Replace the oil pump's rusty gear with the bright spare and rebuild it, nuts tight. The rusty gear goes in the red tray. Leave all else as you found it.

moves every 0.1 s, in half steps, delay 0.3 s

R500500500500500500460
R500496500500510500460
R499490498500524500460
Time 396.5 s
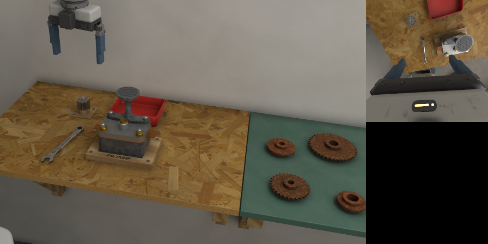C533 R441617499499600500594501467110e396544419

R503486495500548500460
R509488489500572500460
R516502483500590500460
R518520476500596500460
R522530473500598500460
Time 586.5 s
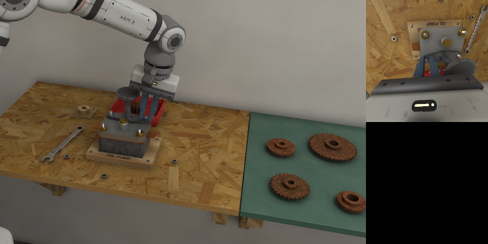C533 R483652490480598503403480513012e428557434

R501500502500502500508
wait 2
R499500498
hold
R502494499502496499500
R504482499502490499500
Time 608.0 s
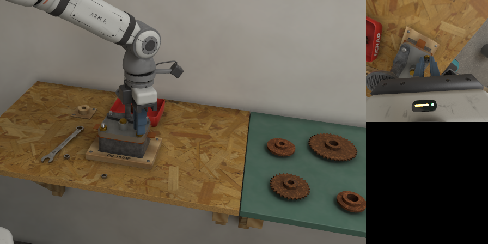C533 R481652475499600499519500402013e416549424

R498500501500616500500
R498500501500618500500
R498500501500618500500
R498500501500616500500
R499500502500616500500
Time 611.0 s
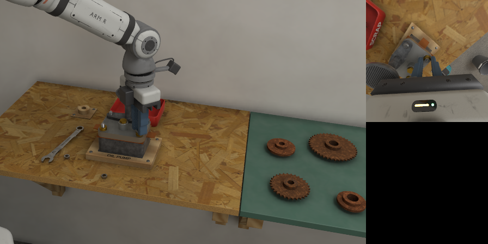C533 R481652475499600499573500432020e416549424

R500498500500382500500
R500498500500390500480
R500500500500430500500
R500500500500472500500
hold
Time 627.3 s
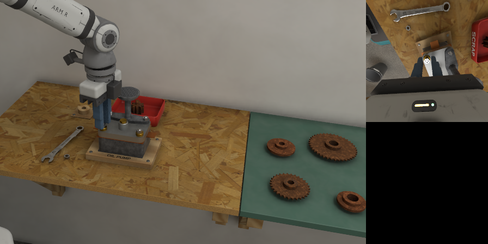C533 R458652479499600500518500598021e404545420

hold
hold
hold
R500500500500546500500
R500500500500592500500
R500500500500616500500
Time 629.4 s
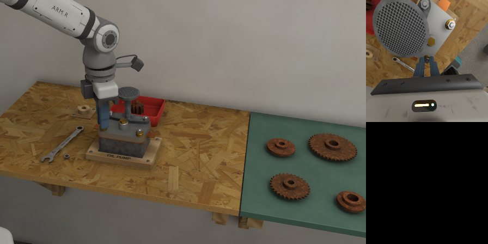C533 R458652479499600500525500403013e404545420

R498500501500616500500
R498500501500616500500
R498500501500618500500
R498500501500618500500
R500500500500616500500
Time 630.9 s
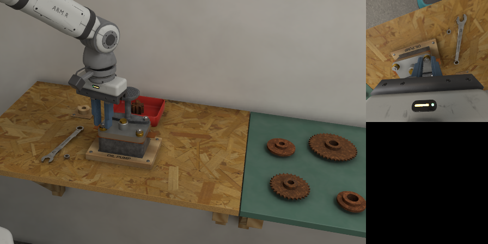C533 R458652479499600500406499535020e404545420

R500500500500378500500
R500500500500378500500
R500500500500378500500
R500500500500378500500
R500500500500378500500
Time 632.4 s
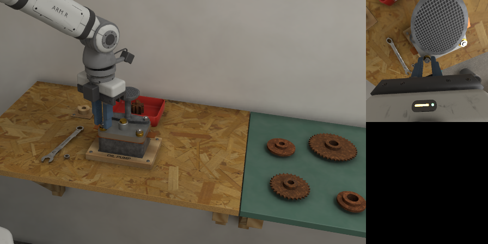C533 R458652479499600500594501465020e404545420

R500500500500380500500
R500500500500378500500
R500500500500378500500
R500500500500378500500
R499498498500378500500
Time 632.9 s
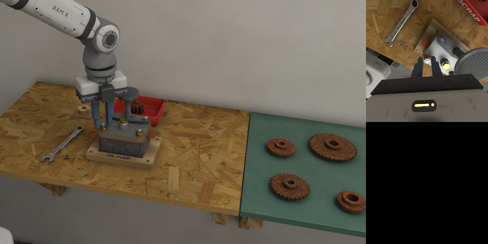C533 R458652479499600500574501567020e404545420

R499498498500386500491
R500500500500426500500
R500500500500470500500
hold
hold
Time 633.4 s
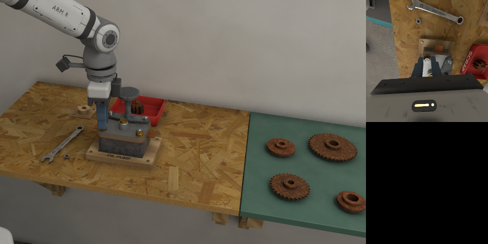C533 R458652479499600499488501599013e404545420

hold
R500500500500548500500
R500500500500594500500
R500500500500616500500
R500500500500616500500
R500500500500616500500
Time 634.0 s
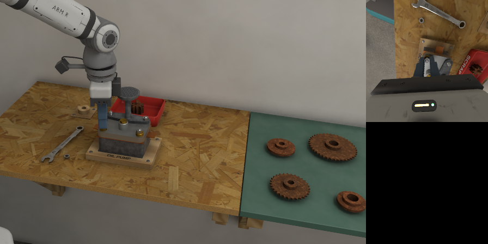C533 R458652479499600499507501600013e404545420

R500500500500616500500
R500500500500618500500
R500500500500618500500
R500500500500616500500
R500500500498616501500
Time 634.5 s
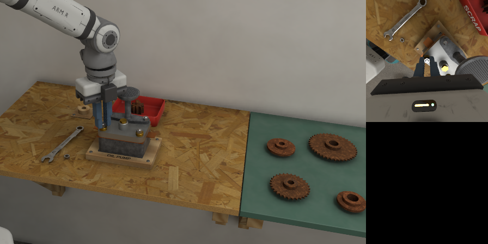C533 R458652479499600500590501545013e404545420

R500500500498618501500
R500500500500618500500
R500500500500616500500
R500500500500616500500
R500500500500618500500
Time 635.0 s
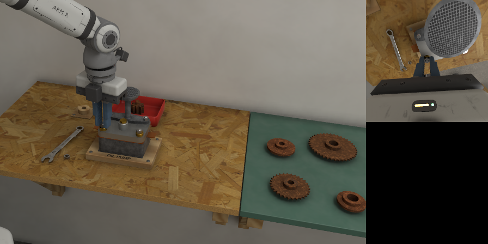C533 R458652479499600499583501444013e404545420

R500500500500618500500
R500500500500616500500
R500500500500616500500
R500500500500618500500
R500500500500618500500
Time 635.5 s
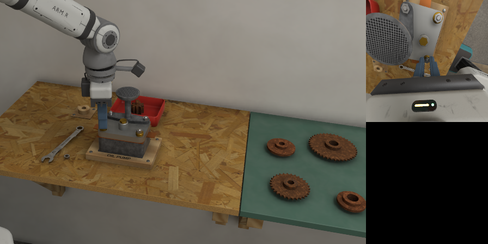C533 R458652479499600500493500400013e404545420

R500500500500616500500
R500500500500616500500
R500500500500618500500
R500500500500614500500
R500500500500594500500
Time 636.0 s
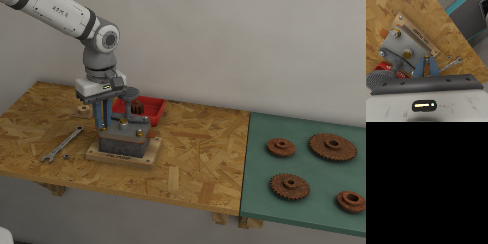C533 R458652479499600500410499455013e404545420

R500500500500568500507
R500500500500538500500
hold
hold
R500500500500492500500
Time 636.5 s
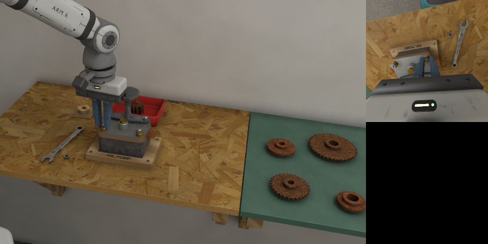C533 R458652479499600500406499535014e404545420

R500500500500452500500
R500500500500410500500
R500500500500388500500
R500500500500384500500
R500500500500384500500
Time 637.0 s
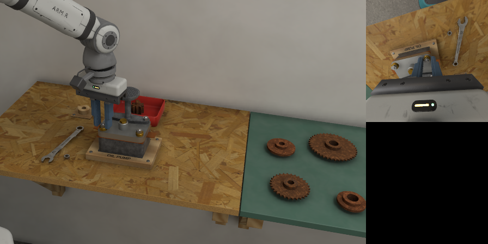C533 R458652479499600500401499516020e404545420

R500500500500384500500
R500500500500382500500
R500500500500382500500
R500498500500382500500
R500498500500384500500
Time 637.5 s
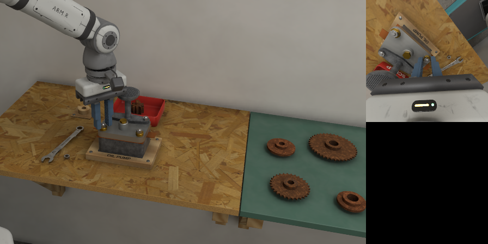C533 R458653479499600500436499423020e404545420

R500500500500384500500
R500500500500384500500
R500500500500382500500
R500500500500382500500
R500500500500384500500
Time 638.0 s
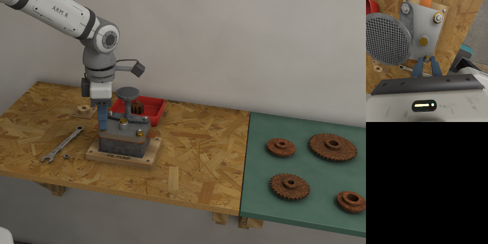C533 R458653479499600500534500406020e404545420

R500500500500384500500
R500498500500382500500
R500498500500382500500
R500500500500384500500
R500500500500392500480
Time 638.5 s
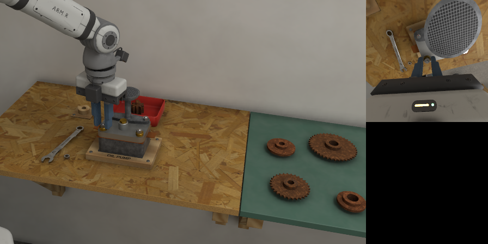C533 R458653479499600500599501483020e404545420

R500500500500430500500
R500500500500472500500
R500500500
hold
hold
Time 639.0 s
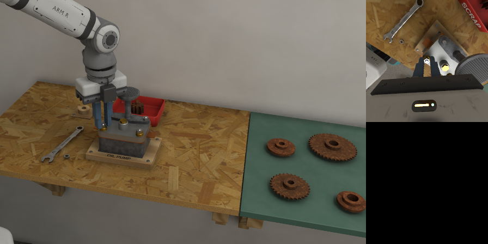C533 R458652479499600500579501561013e404545420

R500500500500548500500
R500500500500598500500
R500500500500620500500
R500500500500622500500
R500500500500622500500
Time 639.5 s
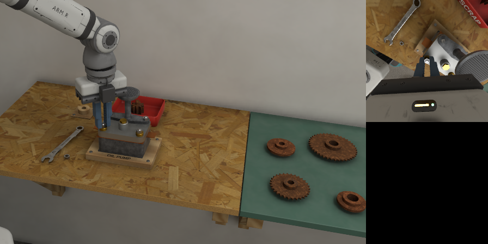C533 R458652479499600500594501533012e404545420

R500500500500622500500
R500500500498622501500
R500500500498624501500
R500500500500624500500
R498500501500622500500
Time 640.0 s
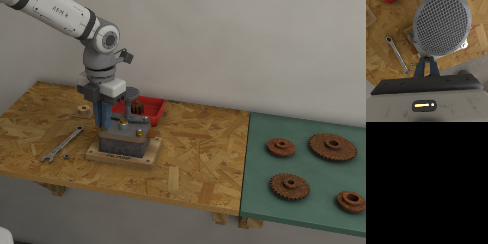C533 R458652479499600500573501432012e404545420

R498500501500622500500
R498500501500622500500
R498500501500624500500
R498500501500624500500
R498500501500622500500
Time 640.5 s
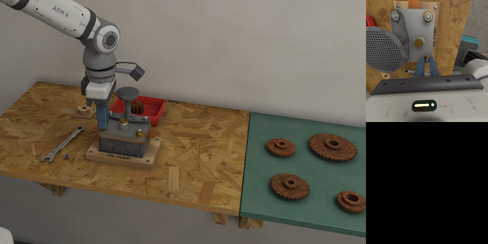C533 R458653479499600500472499404012e404545420

R498500501500618500500
R499500502500602500500
R499500502500578500500
R501500502500546500500
hold
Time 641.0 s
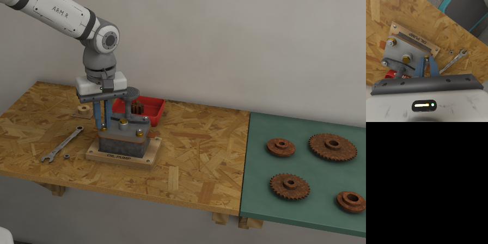C533 R458653479499600500403499475012e404545420

hold
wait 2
R500500500500502500510
R500500500500502500509
hold
hold
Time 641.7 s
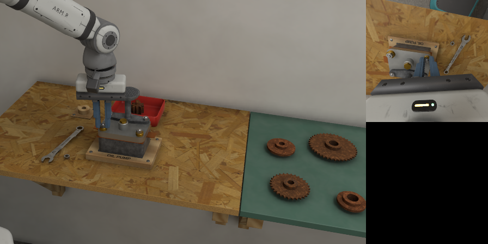C533 R458653479499600499400499494012e404545420

R500494500500498500500
R500482500500492500500
R498476501499468498500
R498476499499436498500
R496482499499410496500
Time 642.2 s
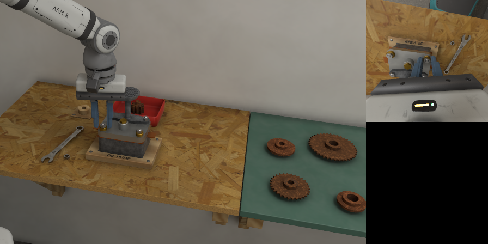C533 R458652479499600499400499493021e404545420

R491490498497400497500
R486498495497400497500
R482504495495400497500
R480510495495398497500
R478514496495398497500
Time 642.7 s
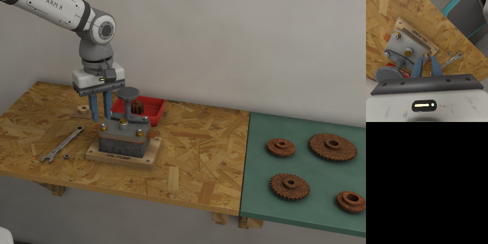C533 R457647479502600499426501433021e401544417

R478516494493398498500
R476514494493400498500
R476514496493400498500
R478514496491398498500
R478516496491398496500
